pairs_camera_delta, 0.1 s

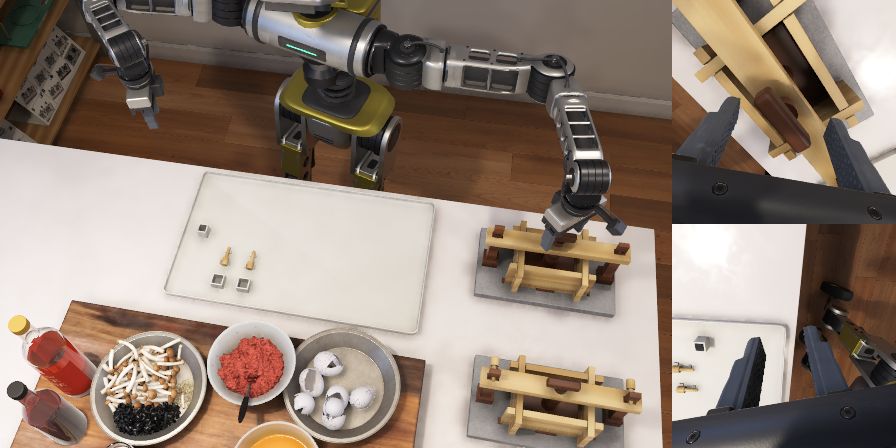R -411 -242 1570, 4 51 86, -10 -85 51, 34. L 460 23 1422, 4 51 86, -86 46 -23, 72. Base. Camera 1432, -4 -51 -86

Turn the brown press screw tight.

R: position x=+0 y=+0 z=+0 | L: position x=+0 y=+0 z=+0 rotation rx=-1.1 ry=-13.2 rz=-22.4 grip=-26 | base forward=+0 left=+0 turn_left=+0.0
